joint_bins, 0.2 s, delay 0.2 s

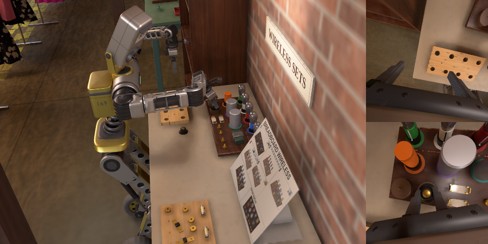R joints 91 -1 -103 81 -110 67 -110, 480 110 69, 37 14 -92, 34 -94 0, 29. L joints 108 93 -91 128 -80 104 -143, 290 370 192, 0 0 -100, 0 -100 0, 110. Torso joints 373. Base. Camera 242 -1636 1216, 3 82 -58, 99 -9 -7

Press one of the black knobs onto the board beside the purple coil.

128 128 128 128 128 128 128 92 128 128 128 128 128 128 128 255 128 128 128 128
